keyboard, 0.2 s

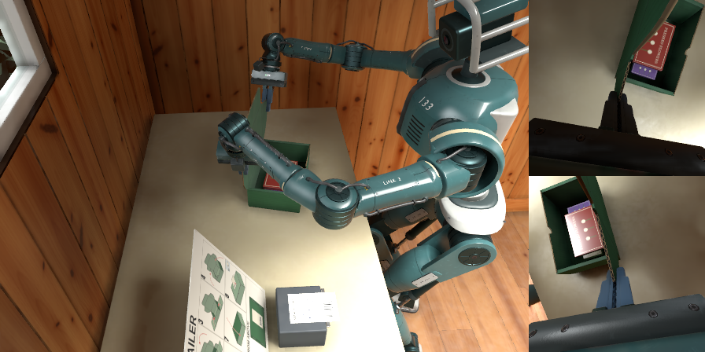R -8 852 1234, -12 86 -49, -96 2 26, 2. L -72 832 908, 5 94 34, 99 -1 -10, 2. Base. Camera 1023, -1 69 73, 100 2 0

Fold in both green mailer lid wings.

R> d13 s7 i1 e14 x2 L> d11 w1 q13 x2
